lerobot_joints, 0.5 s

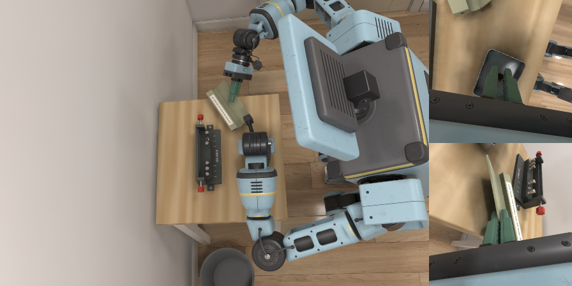R joints 69 67 -40 119 -72 44 -110, 492 -197 40, 30 82 -49, 51 30 81, 3. L joints 105 19 -67 116 -100 97 1, 415 -6 44, 0 -26 -96, -100 0 0, 10. Torso joints 292. Base. Camera 382 450 1392, 12 -34 -93, -99 2 -14
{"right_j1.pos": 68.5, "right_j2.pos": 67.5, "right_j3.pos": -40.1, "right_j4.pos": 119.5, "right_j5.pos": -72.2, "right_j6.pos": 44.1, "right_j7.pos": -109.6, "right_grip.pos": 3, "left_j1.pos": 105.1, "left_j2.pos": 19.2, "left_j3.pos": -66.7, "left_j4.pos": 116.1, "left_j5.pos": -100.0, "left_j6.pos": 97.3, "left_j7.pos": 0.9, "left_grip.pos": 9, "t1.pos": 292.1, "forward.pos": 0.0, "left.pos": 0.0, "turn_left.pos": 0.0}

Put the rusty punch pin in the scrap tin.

{"right_j1.pos": 68.3, "right_j2.pos": 67.5, "right_j3.pos": -39.9, "right_j4.pos": 119.5, "right_j5.pos": -72.0, "right_j6.pos": 43.9, "right_j7.pos": -109.9, "right_grip.pos": 0, "left_j1.pos": 104.7, "left_j2.pos": 19.1, "left_j3.pos": -67.4, "left_j4.pos": 116.0, "left_j5.pos": -100.7, "left_j6.pos": 97.2, "left_j7.pos": 0.8, "left_grip.pos": 24, "t1.pos": 292.1, "forward.pos": -0.1, "left.pos": 0.0, "turn_left.pos": 0.0}
